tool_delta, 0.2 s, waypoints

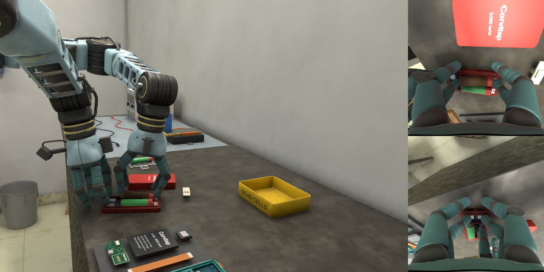R -210 290 598, 20 98 3, -13 0 99, 17, tips 19 -17 131, 19 17 131, -19 17 131, -19 -17 131. L -130 282 641, -16 99 -2, 98 16 13, 49, tips 19 33 131, 19 -33 131, -19 -38 132, -19 40 132. Base. Camera 1178, 1 24 97, 100 -5 0

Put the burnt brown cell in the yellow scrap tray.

R501499505500501500501t500500500i500500500m500503501r500496502 L500496501501500500501t500500500i500500500m500514499r500484499 B500500500
